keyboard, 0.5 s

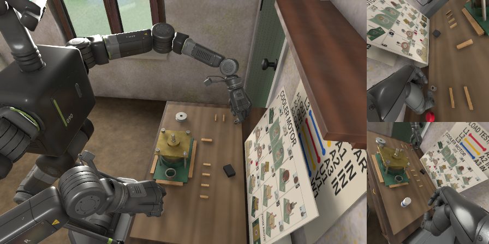R -111 581 275, -1 100 0, 89 1 45, 9, tips 17 30 106, 18 65 108, 6 43 74, -10 40 66, -21 39 59. L 206 706 726, 12 99 4, -29 0 96, 9, tips 18 -30 107, 18 -65 108, 7 -43 74, -10 -40 66, -22 -40 59. Base. Camera 744, -2 70 71, 100 3 0

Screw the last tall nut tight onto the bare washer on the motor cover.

L> f20 s1 q2 x1
